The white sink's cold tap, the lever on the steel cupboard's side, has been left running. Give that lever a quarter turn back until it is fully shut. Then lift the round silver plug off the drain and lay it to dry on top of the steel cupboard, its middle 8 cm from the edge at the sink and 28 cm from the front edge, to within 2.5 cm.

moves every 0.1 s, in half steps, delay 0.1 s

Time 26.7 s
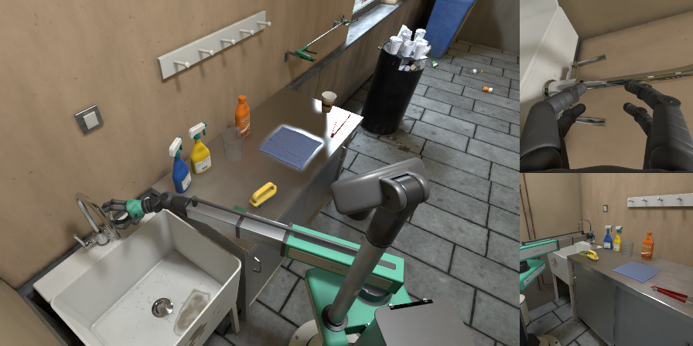C546 R357757435404518476479403513054t518464646i518535647m482535647r482459647e441746440

R598514523502500494500
R595514524502500492500
R570512519
R531506509
hold
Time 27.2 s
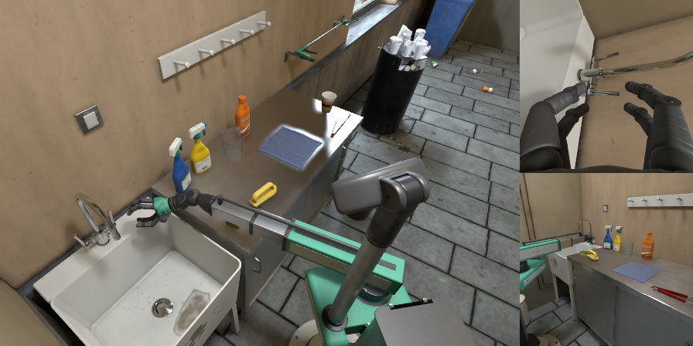C546 R380760440405523477474404511055t518464646i518535647m482535647r482464647e461746443

hold
hold
R501496498
R500484500e500484500
R500470500e498468501
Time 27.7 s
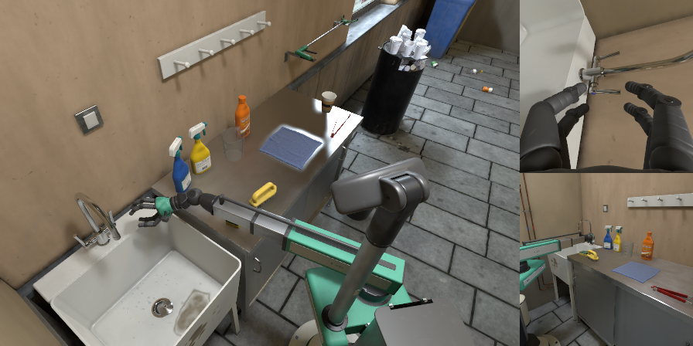C546 R380760440405523477474404511055t518464646i518535647m482535647r482464647e460745443

R500454500e499460502
R500446500e502458501
R500448500e500456500
R500448500e500458500
R500450500e500458500
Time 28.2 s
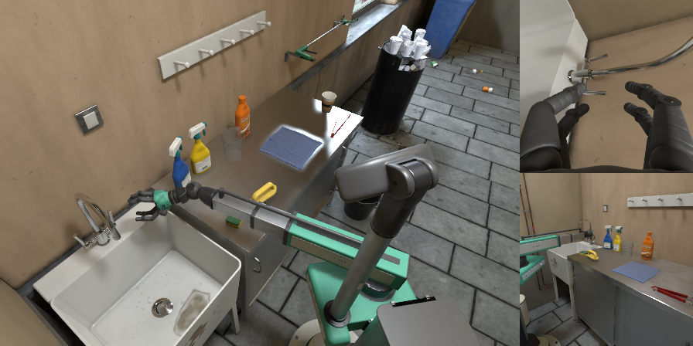C546 R380748440405522477475404512055t518464646i518535647m482535647r482464647e461733444

R500452500e500458500
R500454500e500458500
R500456500e500458500
R500462500e498458501
R500476500e498470499
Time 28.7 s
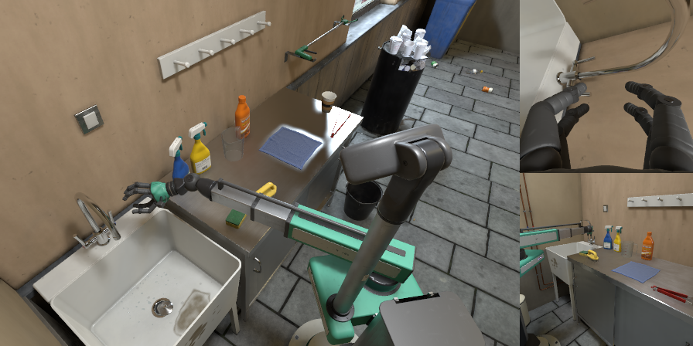C546 R380735440405522477475404512055t518464646i518535647m482535647r482464647e460720444

Re498488499
hold
hold
hold
R524504518509506498500t500502500i500497500m500497500r500503500
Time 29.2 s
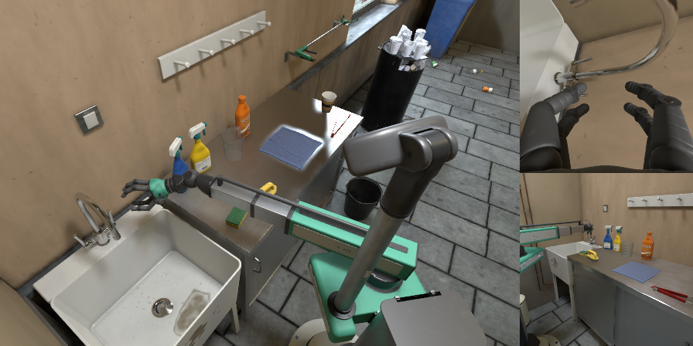C546 R380733440405523477474404511055t518464646i518535647m482535647r482464647e460719444

R549510538520512497500t500505500i500495500m500495500r500505500
R569512550526516497500r500505500
R578516554529518494500t500502500i500496499m500496499r500505499
R583516556529518492500t500510498i500484496m500484496r500516496
R586516555528518492500t500503500i500495499m500495499r500505499
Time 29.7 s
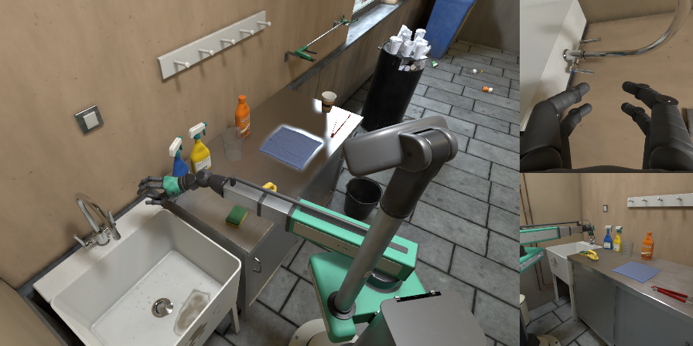C546 R396737452404529495471404495045t518469646i518529646m482529646r482471646e479719444

R586516555528518492500t500499501i500503501m500503501r500497501
R586516555526516491500i500508502m500508502r500492502
R583516556524516490500
R583516556524516490500
R583514558522518488500
